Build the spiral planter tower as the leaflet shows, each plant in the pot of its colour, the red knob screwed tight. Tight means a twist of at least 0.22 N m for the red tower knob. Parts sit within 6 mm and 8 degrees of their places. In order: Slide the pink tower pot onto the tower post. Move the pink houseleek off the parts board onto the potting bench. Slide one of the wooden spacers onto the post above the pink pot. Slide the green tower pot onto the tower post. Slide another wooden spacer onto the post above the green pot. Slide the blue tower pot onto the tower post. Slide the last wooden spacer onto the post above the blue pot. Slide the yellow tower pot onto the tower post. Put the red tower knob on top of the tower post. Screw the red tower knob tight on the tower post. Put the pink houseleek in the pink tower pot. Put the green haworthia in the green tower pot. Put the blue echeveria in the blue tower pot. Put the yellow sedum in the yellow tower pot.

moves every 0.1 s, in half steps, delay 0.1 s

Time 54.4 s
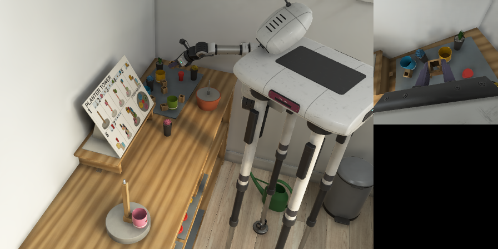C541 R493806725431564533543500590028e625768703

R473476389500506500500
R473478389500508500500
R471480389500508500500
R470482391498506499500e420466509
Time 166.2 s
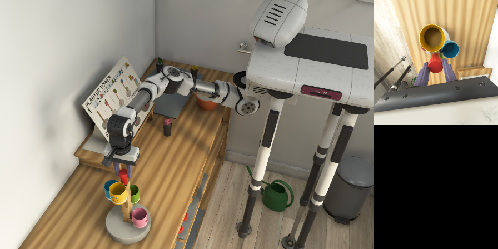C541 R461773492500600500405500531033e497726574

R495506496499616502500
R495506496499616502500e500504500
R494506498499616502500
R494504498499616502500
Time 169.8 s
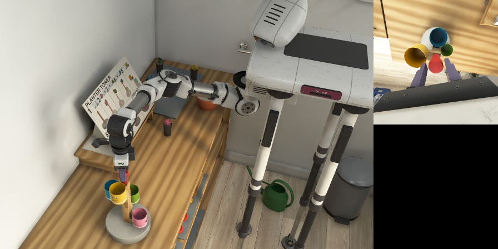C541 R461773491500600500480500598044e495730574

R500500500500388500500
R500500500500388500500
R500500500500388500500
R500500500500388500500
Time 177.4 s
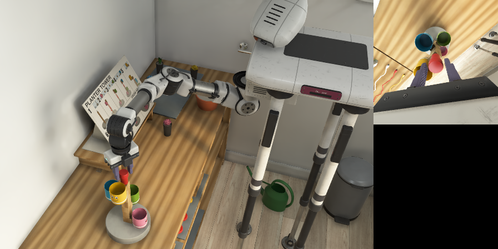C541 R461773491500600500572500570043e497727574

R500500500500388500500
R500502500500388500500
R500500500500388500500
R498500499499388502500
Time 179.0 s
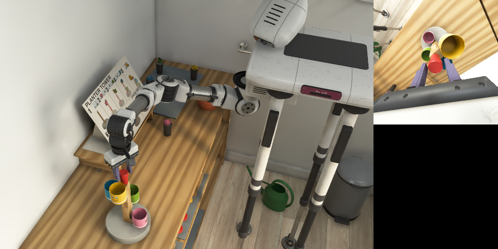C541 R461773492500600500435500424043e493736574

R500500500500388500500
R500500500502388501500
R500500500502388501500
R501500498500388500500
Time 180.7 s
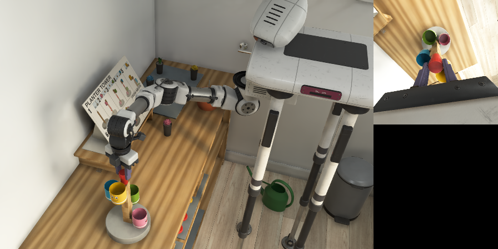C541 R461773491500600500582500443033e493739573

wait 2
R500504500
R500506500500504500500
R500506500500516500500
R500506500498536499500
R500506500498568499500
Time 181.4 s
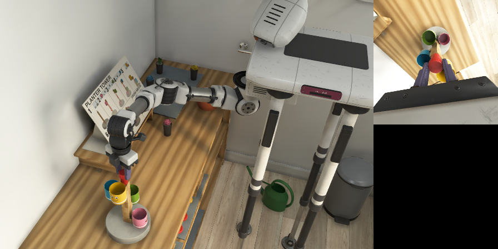C541 R461773492500600500577500436033e493739573

R500506500498596499500
R500506500500610500500e499504502
R500506500498612499500
R500506500498614499500
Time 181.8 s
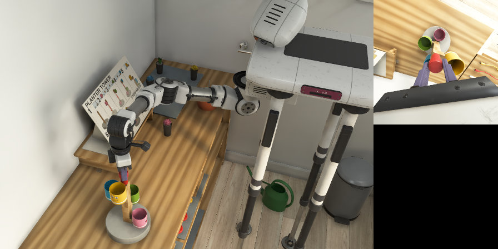C541 R461773492500600500520500402033e493738573

R501506498500614500500
R501506498500614500500
R501506498498612499500
R501506498498612501500
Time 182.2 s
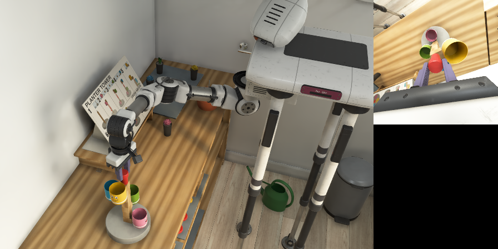C541 R461773492500600500443500418033e493737573

R501506498499614502500
R501506498499614502500
R501506498499614502500
R501506498499612502500
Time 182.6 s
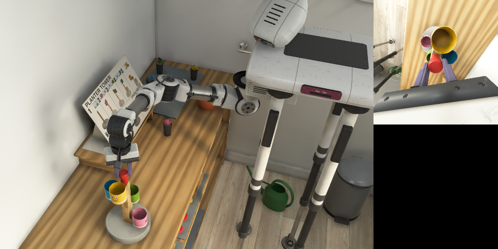C541 R461773492500600500401500484033e493735574

R499506498499612502500
R499506498499614502500
R499506498499614502500
R499506498499614502500
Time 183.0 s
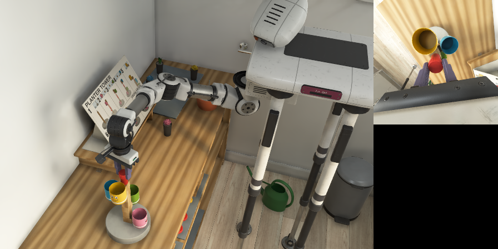C541 R461773492500600500421500561033e494733574

R498506499499614502500
R498506499499614502500
R498506499499612502500
R498506499499612502500
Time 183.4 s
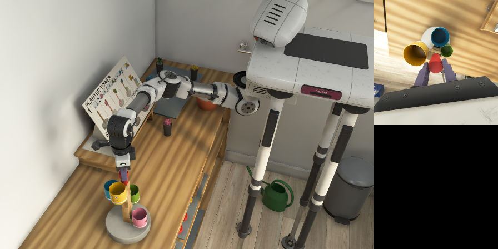C541 R461773492500600500489500599033e495731574

R498506499500614500500
R498506499500614500500
R498506499500614500500
R498506499500614500500
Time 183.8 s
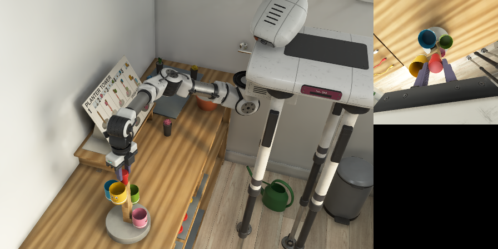C541 R461774491500600500564500577033e496728574

R498504499500610500500
R498504501500596500500
R499504502499576502500
R499504502499544502500
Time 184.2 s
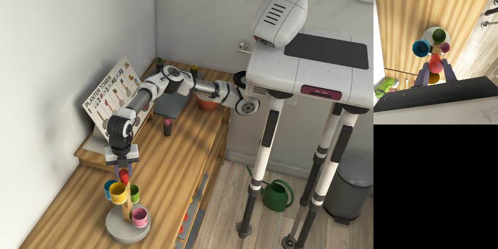C541 R461774491500600500599500515033e497725574

hold
hold
hold
R500504500500500500511
hold
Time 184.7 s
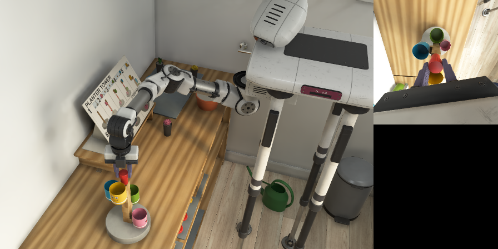C541 R461774491500600500600500502033e497724574

hold
hold
R499498502500492500500
R499496502500476500500
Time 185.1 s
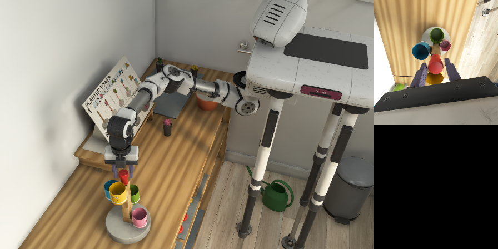C541 R461774491500600500600500502044e497725574

R498496499500448500500
R498498499500418500500
R500500500500396500500
R500502500500390500500
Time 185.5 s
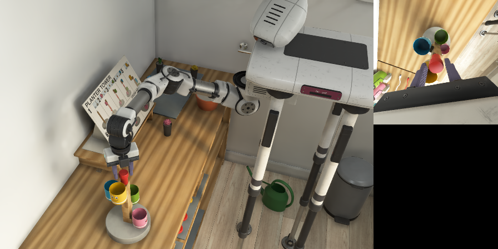C541 R461773491500600500589500545044e497726574

R500502500502388501500
R500500500500388500500
R501500498500388500500
R500500500500388500500
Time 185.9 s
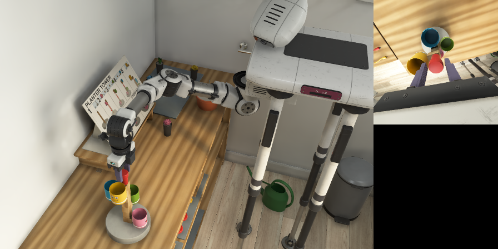C541 R461774491500600500529500596044e496729574

R500500500500388500500
R500500500500388500500
R500500500500388500500
R500500500500388500500
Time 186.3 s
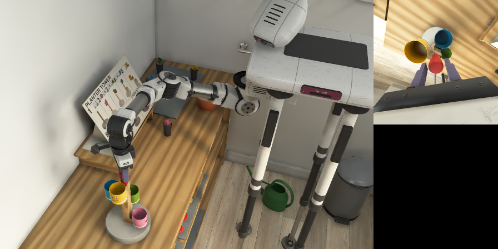C541 R461773491500600500450500587044e495731574

R500500500500388500500
R500500500500388500500
R500500500500388500500
R500500500500388500500
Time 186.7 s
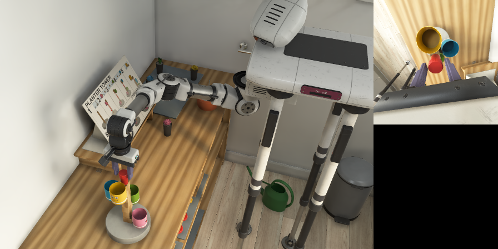C541 R461773492500600500403500524044e494734574

R500500500500388500500
R500502500500388500500
R501502498500388500500
R500500500500388500500
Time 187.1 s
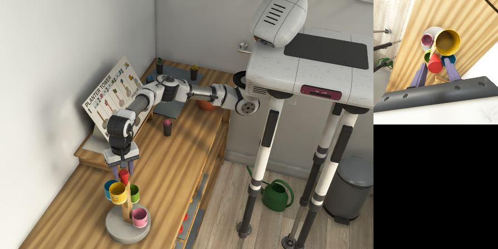C541 R461774492500600500416500446044e493736574

R500498500500388500500
R500500500502388501500
R500500500502388501500
R500500500500388500500
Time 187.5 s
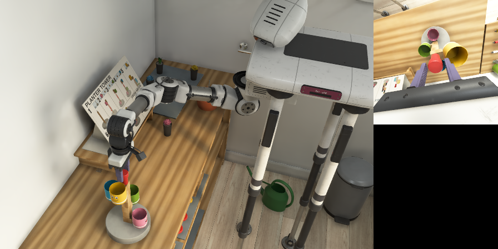C541 R461774491500600500481500402044e493737574

R500500500500388500500
R500500500500388500500
R500500500500398500500
R500500500500416500500
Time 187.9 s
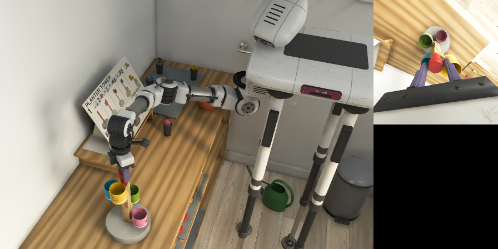C541 R461773491500600500558500418044e493738574

R500500500502442501500
R500500500502472501500
hold
hold
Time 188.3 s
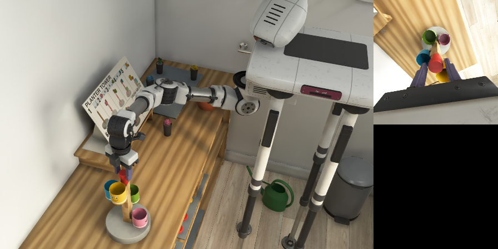C541 R461773491500600500582500443044e493739573

R500500500500500500460
R500500500500500500460
R500500500500500500460
hold
R500500500500500500466
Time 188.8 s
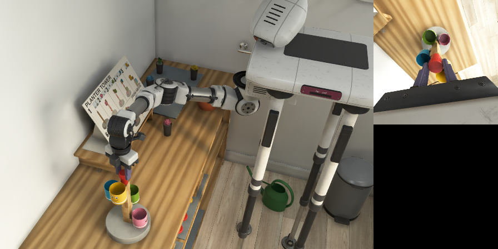C541 R461773491500600500582500443033e493739573

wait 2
R500504500
R500506500500504500500
R500508500500518500500
R500508500500536500500
R500508500500568500500e498508499
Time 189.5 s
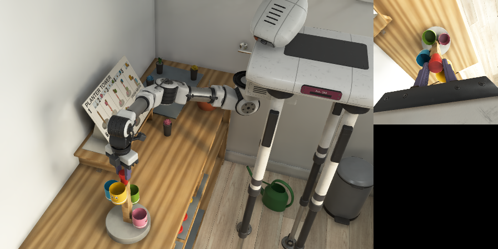C541 R461773491500600500579500439033e493739573

R500508500498596499500
R500508500498610499500
R500508500498612499500
R500508500500612500500
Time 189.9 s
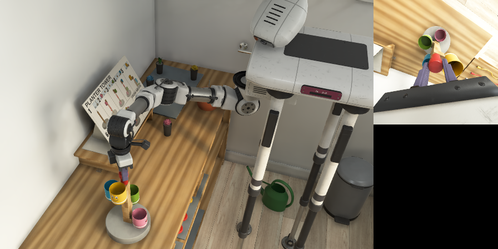C541 R461773492500600500530500405033e493739573

R501508498500614500500
R501508498498614499500
R501508498498614499500
R501506498500612500500
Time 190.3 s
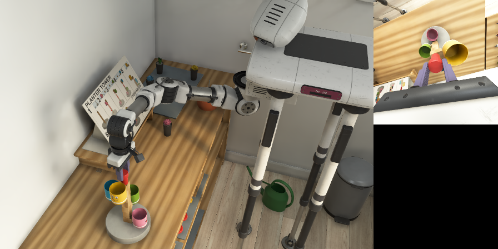C541 R461774492500600500452500412033e493737574

R501506498500612500500
R501506498498614501500
R501506498499614502500
R501506498500614500500
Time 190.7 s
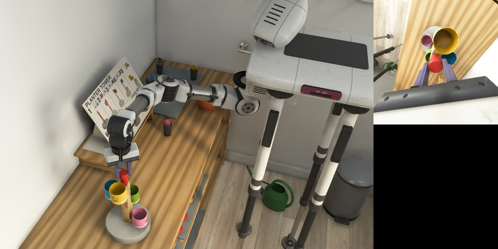C541 R461774492500600500403500474033e493736574

R499506498499614502500
R499506498499612502500
R499506498499612502500
R499506498499614502500
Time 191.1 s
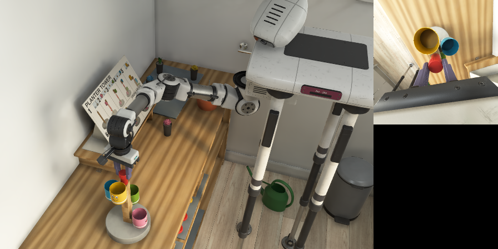C541 R461774492500600500415500552033e494734574

R499506498499614502500
R498506499499614502500
R498506499499614502500
R498506499499614502500
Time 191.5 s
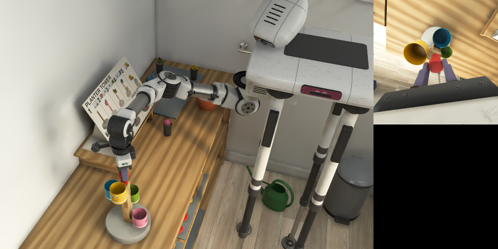C541 R461774492500600500479500598033e495731574

R498506499500612500500
R498506499500612500500
R498506499500614500500
R498506499500614500500
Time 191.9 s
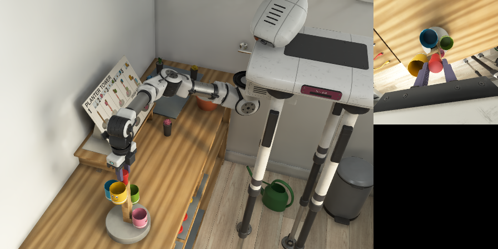C541 R461774491500600500556500583033e496729574

R498506499500610500500
R498506501500596500500
R499506502500576500500e501498504
R499506502500544500500
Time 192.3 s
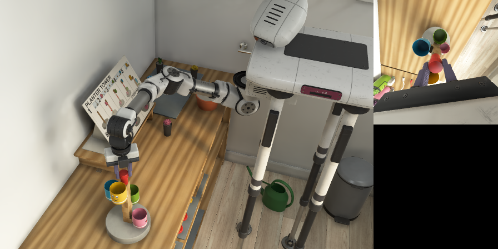C541 R461774491500600500598500522033e497726574

hold
R500506500500504500500
hold
hold
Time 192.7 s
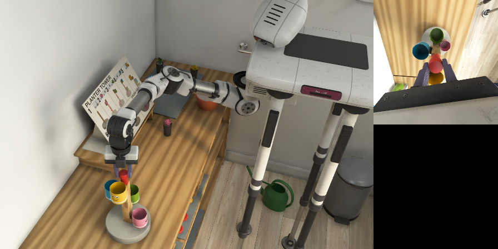C541 R461774491500600500600500502033e497726574

R499506502500500500510
hold
hold
hold
hold
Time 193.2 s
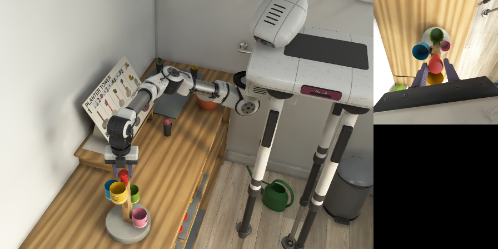C541 R461774492500600500600500502043e497726574

hold
R500498500499498502500
R500496500500484500500
R500496500500464500500
R501498498500432500500
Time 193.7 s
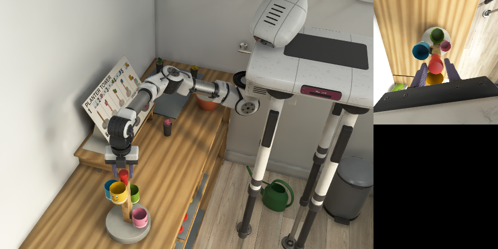C541 R461774492500600500600500506043e497726575

R500500500500404500500
R498500499500392500500
R500500500500388500500
R500500500500388500500
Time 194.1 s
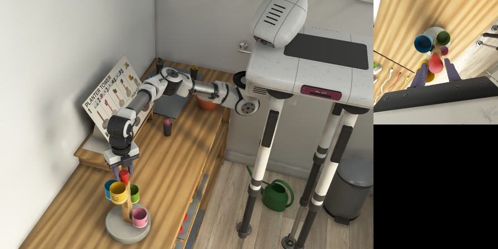C541 R461774492500600500578500563043e496728575

R500500500502388501500
R500500500502388501500
R501500498500388500500
R500500500500388500500
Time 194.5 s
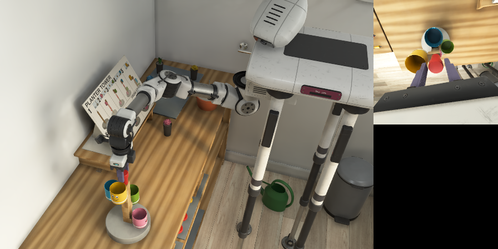C541 R461774491500600500508500600043e495731574

R499500502500388500500
R500500500500388500500
R500500500500388500500
R500500500500388500500
